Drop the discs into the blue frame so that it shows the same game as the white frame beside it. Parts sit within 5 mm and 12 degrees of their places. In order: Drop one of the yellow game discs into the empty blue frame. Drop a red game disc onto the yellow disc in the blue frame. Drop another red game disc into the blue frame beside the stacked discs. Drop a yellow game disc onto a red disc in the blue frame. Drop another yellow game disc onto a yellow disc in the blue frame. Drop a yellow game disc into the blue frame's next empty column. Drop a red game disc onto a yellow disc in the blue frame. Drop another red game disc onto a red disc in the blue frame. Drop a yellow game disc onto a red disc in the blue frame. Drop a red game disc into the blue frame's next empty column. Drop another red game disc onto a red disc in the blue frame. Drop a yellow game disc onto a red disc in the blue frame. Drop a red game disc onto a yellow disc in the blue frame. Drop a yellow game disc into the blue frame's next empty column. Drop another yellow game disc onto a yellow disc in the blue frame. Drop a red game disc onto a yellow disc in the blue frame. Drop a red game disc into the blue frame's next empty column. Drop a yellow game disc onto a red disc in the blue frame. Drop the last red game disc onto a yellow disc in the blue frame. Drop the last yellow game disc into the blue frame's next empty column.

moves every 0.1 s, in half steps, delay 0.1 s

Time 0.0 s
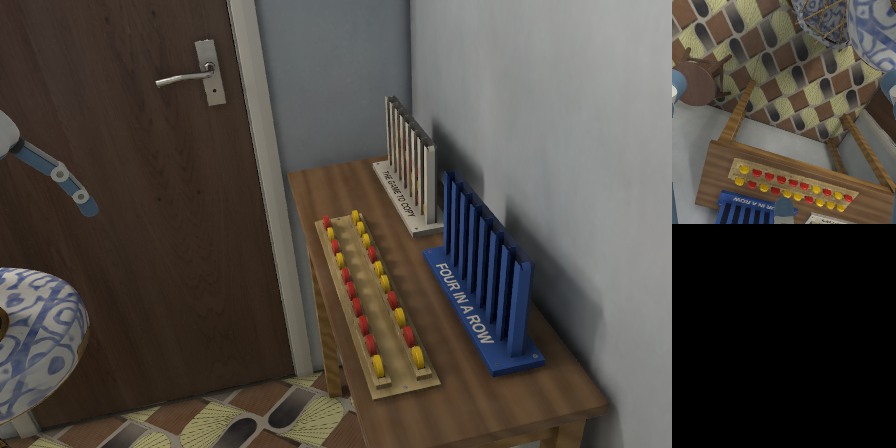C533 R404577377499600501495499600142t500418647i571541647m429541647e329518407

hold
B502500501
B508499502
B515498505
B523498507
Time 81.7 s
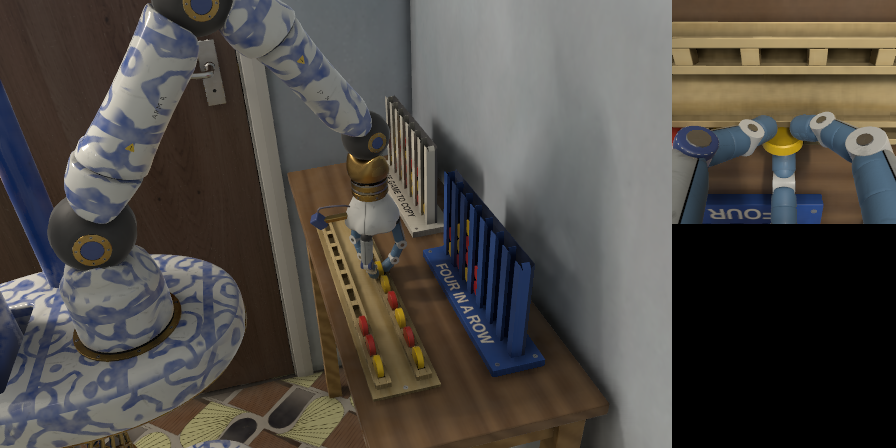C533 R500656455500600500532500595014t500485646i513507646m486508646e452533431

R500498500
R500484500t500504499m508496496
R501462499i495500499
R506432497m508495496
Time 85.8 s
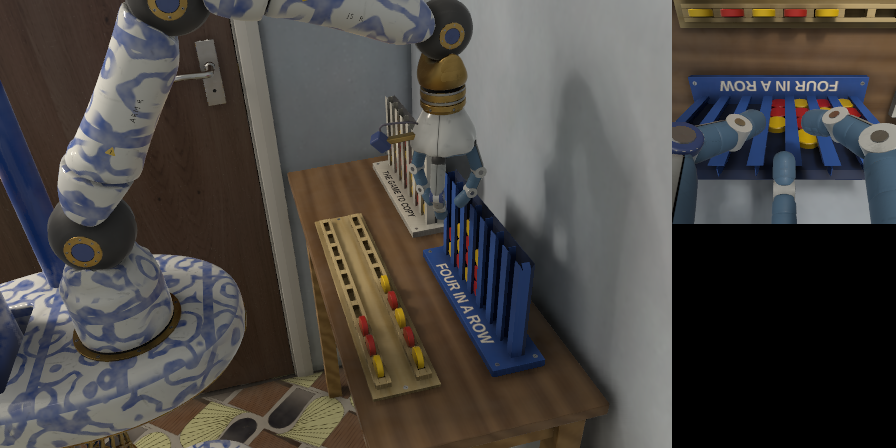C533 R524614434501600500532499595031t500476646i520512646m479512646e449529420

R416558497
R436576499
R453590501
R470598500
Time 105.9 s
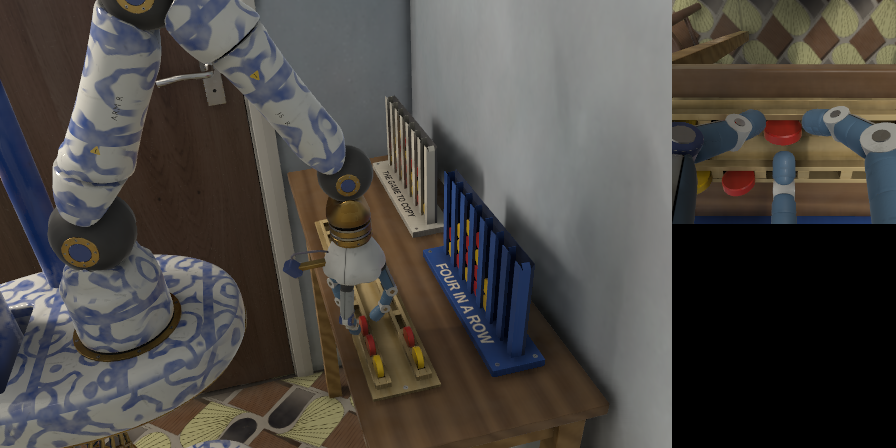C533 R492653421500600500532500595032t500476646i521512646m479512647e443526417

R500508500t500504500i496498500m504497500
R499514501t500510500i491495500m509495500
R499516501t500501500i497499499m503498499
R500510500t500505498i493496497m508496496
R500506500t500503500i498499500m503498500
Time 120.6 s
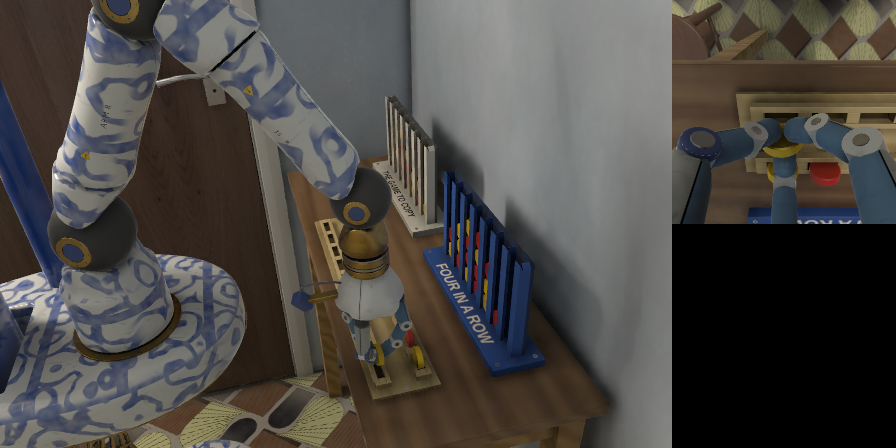C533 R497649400500600500532500595008t500489645i510504644m487508646e444526409

R532402513i496502499m509493495
R542402516
R551404522
R558412526
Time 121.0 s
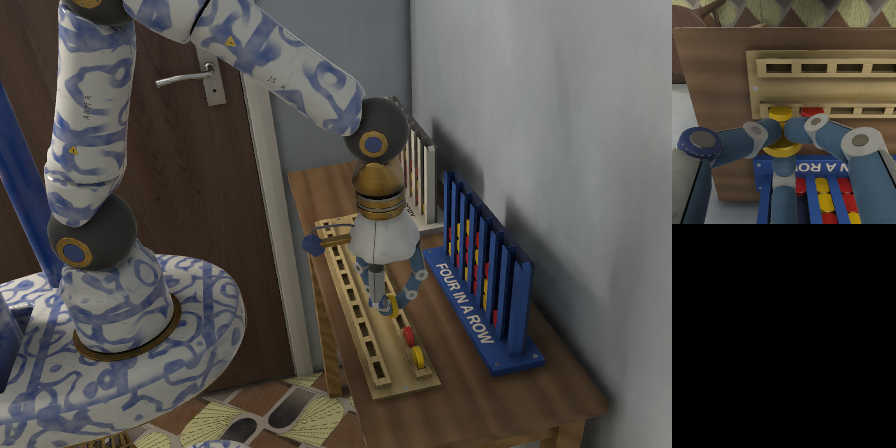C533 R504628402500600500532500595008t500489645i509504644m487507646e436522411

R566418528i495503499m508493495
R574430529
R581438530
R589452533
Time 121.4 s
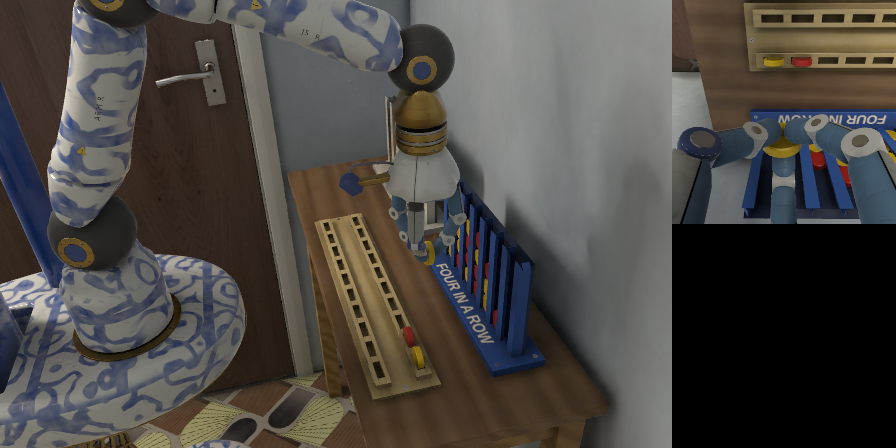C533 R518612408500600500532500595008t500489645i509504644m487507646e439524413

R596468534i496498498m509495496
R595488532
R586506530
R562522521i496500498m509495495
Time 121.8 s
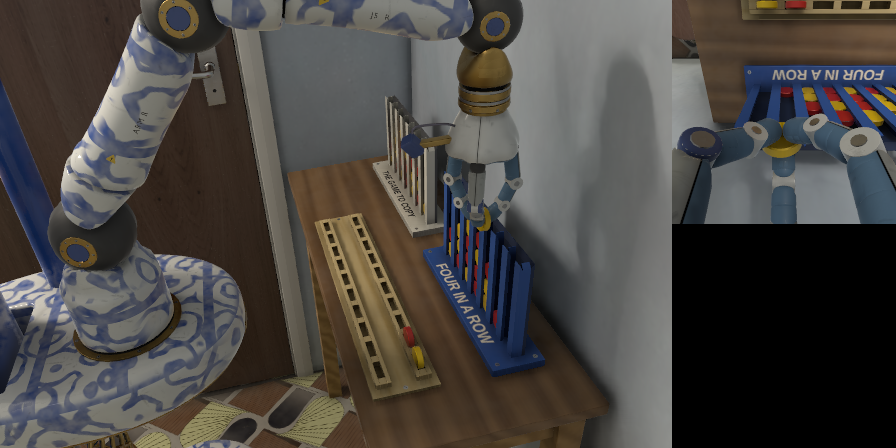C533 R537606414499600500532500595007t500489645i509503644m487507647e454532414

R539532514
R519532506i496501498
R509528502
R501520501i496502499
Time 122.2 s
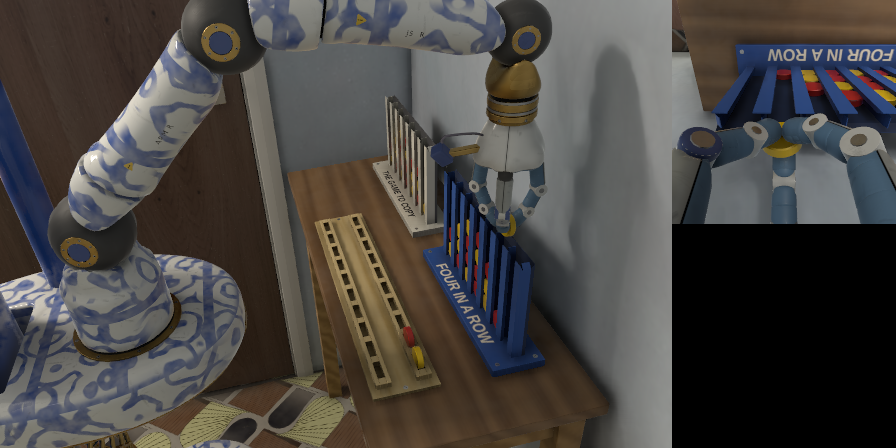C533 R544612416500600500532500595007t500489645i509502644m487507646e463540415

R500508500
Rm508494496
hold
Rm507494496
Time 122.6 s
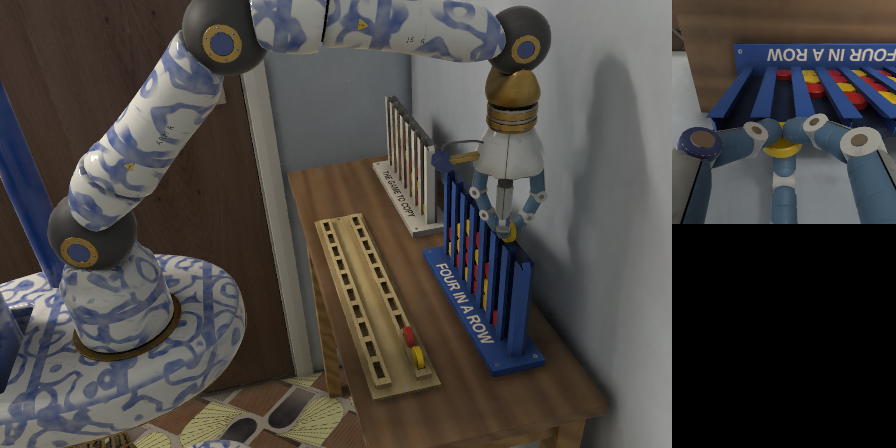C533 R544614416500600500532500595007t500489645i509503644m487508646e464540415

R499502501t500501499i498501499m503498498
R499506501t500499500i501500500m500501500
R499508501m499501500
R500506500t500498500i502501500
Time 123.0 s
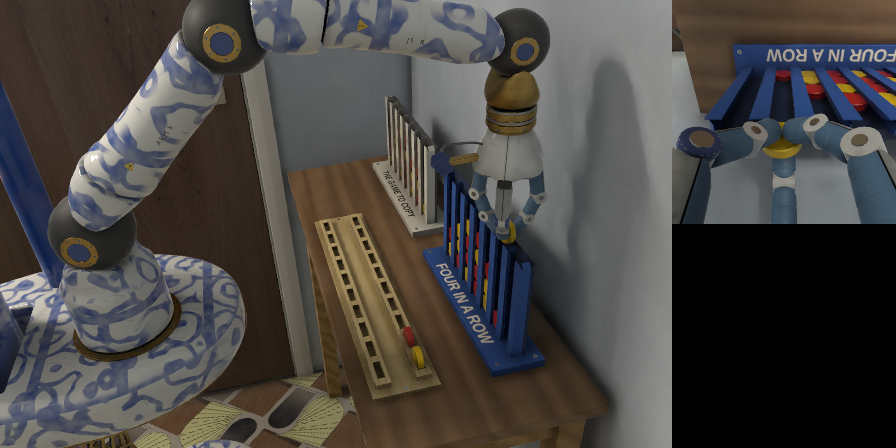C533 R544615417500600500532500595009t500489645i509503644m486508647e464540415

R500502500t500497500i503502500m498501499
Rt500495500i505503500m496502499
Rt500491501i508506502m494503500
Rt500491501i508507502
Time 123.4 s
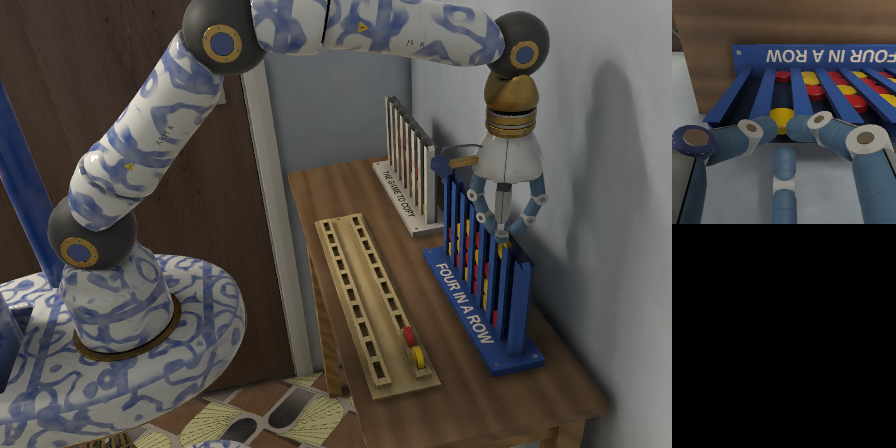C533 R544615417500600500532500595016t500485645i513505644m483510646e464540415

Rt500493501i506506502
Rt500497501
R493492499i502502501
R483484498t500499501
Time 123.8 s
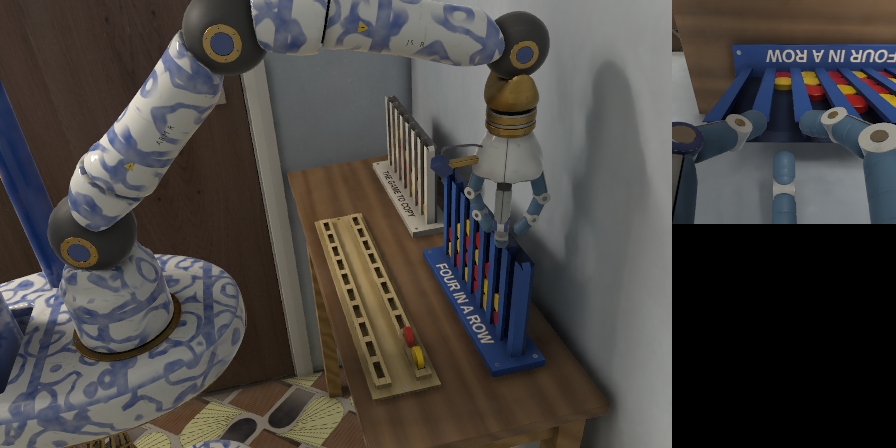C533 R544615417500600500532500595030t500477646i519511646m480512647e464540415

R459482495
R433490490
R410504489
R400522488
